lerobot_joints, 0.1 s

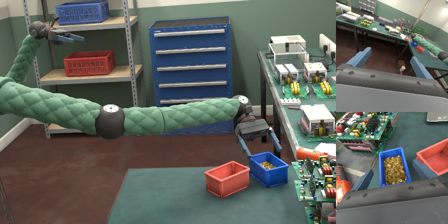R joints 65 56 -61 47 -161 94 98, 809 -973 93, -28 -78 -55, -94 33 0, 110. L joints 47 37 -24 132 -115 65 20, 683 80 417, 57 -78 -27, -79 -61 11, 110. Torso joints 594. Camera -327 -1942 761, 57 76 -32, 78 -62 -8
{"right_j1.pos": 65.0, "right_j2.pos": 55.7, "right_j3.pos": -60.9, "right_j4.pos": 47.1, "right_j5.pos": -161.3, "right_j6.pos": 94.1, "right_j7.pos": 97.8, "right_grip.pos": 100, "left_j1.pos": 47.2, "left_j2.pos": 37.0, "left_j3.pos": -23.6, "left_j4.pos": 131.8, "left_j5.pos": -115.1, "left_j6.pos": 64.9, "left_j7.pos": 19.6, "left_grip.pos": 100, "t1.pos": 594.1}

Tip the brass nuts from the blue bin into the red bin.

{"right_j1.pos": 65.8, "right_j2.pos": 55.9, "right_j3.pos": -64.8, "right_j4.pos": 44.7, "right_j5.pos": -158.5, "right_j6.pos": 91.2, "right_j7.pos": 98.9, "right_grip.pos": 100, "left_j1.pos": 47.2, "left_j2.pos": 37.0, "left_j3.pos": -23.6, "left_j4.pos": 131.8, "left_j5.pos": -115.1, "left_j6.pos": 64.9, "left_j7.pos": 19.6, "left_grip.pos": 100, "t1.pos": 594.1}
